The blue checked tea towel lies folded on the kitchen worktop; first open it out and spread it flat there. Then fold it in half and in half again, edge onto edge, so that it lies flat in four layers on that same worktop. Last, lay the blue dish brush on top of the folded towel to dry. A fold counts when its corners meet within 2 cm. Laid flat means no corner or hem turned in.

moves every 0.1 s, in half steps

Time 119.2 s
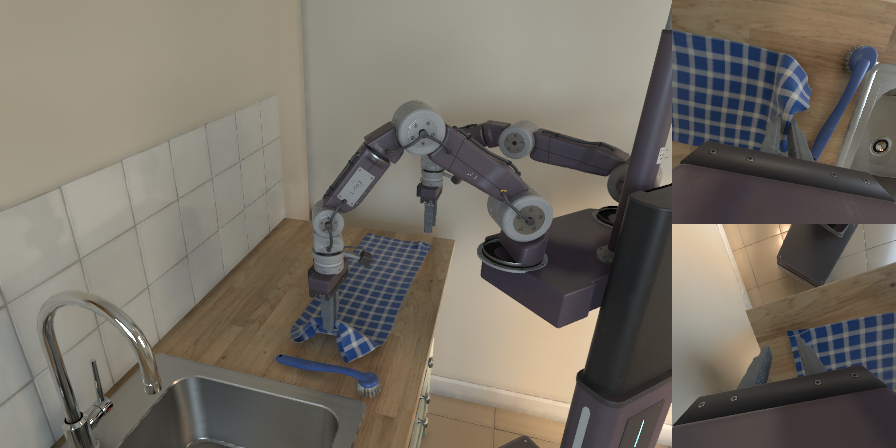C525 R573675601502600500462501407044e621592564 L493675475500600500461500408014e538561477

L502496499
hold
hold
hold
hold
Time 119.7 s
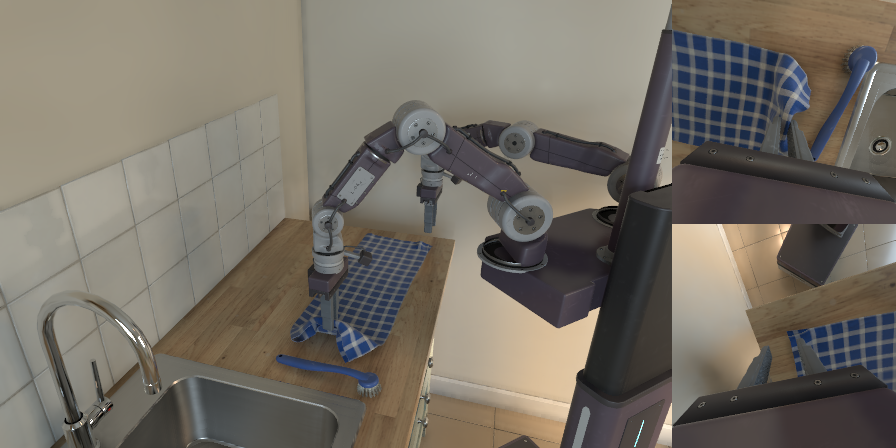C525 R573675601502600500462501407044e621592564 L493675475500600500461500408014e538561477

R508488497503498503500 L508488510
R514476497505496509503 L512476523
R527458493505492515500 L521458543
R538444489507492521516 L529444560
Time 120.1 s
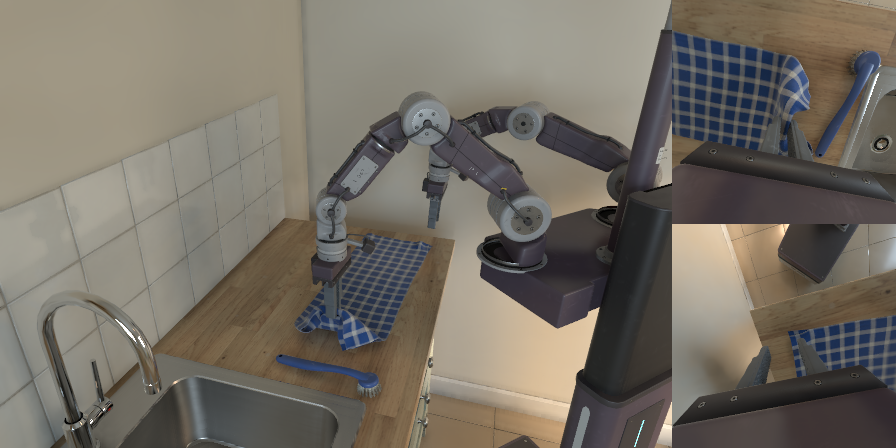C525 R575671601496600503465501406047e625579563 L495670480500600500461500408014e541557480

R552436484509492526500 L534434569
R565436480510494528518 L534430573
R574436474508498529500 L535430577
R575440472508500529516 L533430577
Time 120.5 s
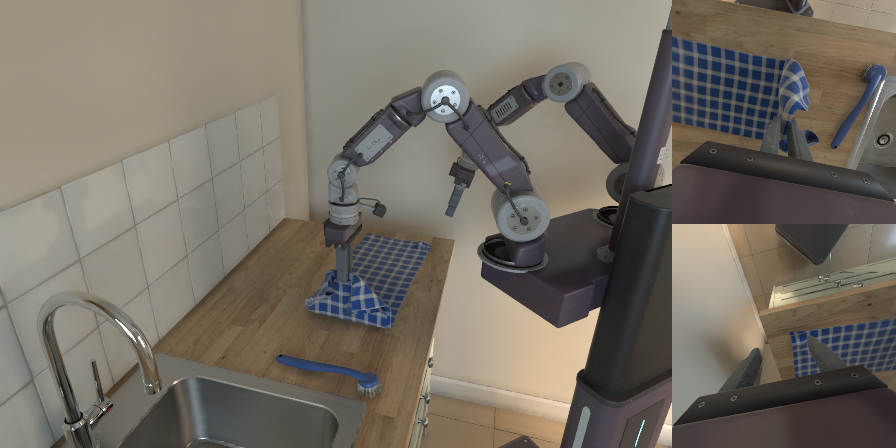C525 R589655596473596510469501405092e641554556 L503654497500600500461500408014e551548487

R574444474509500526500 L533430577
R568448476509500525506 L533428577
R553460482505500520500 L533428577
R536476488503500514500 L533428577
